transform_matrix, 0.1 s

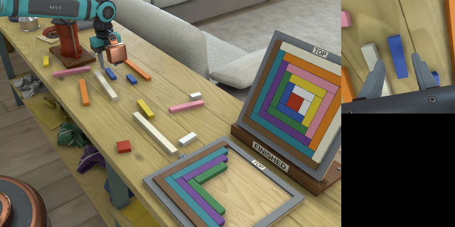R 690 159 48, 0 -1 -100, 100 0 0, 42. Base. Camera 329 -1047 719, 37 71 -60, 88 -47 -1
matrix: -0.004 1.000 0.004 0.690 1.000 0.004 -0.006 0.159 -0.006 0.004 -1.000 0.048; gripper: 0.042
base: 0.000 0.000 0.000

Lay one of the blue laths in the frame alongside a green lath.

matrix: 0.015 1.000 -0.002 0.690 1.000 -0.015 -0.002 0.162 -0.002 -0.002 -1.000 0.043
